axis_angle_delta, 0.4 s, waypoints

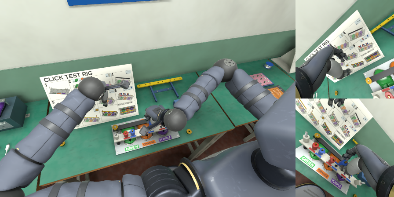R 351 149 147, 1 1 -100, 98 17 2, 14, tips 15 31 124, 24 59 126, 6 61 125, -10 42 56, -22 42 51. L 477 330 222, 1 0 -100, -100 0 -1, 32, tips 15 -23 124, 24 -70 125, 6 -70 126, -10 -40 66, -22 -39 59. Base. Camera 64 280 742, 57 -21 -79, -29 -96 5

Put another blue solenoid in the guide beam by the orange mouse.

right position: 0.0 0.1 -0.9; rotation: 0.10 0.10 0.99 0.4; gripper: 0.1; thumb: 0.1 1.2 -0.3; index: -0.1 -0.6 -0.2; middle: 0.0 -0.7 -0.3; ring: -0.1 -0.1 0.1; little: 0.0 0.0 0.0
left position: 0.0 0.0 0.0; rotation: 0.56 0.01 0.83 0.2; gripper: 3.2; thumb: -0.1 0.0 0.0; index: 0.0 -0.1 0.0; middle: 0.0 0.0 -0.1; ring: 0.0 0.0 0.0; little: 0.1 0.0 -0.1
base: -0.1 0.0 0.0
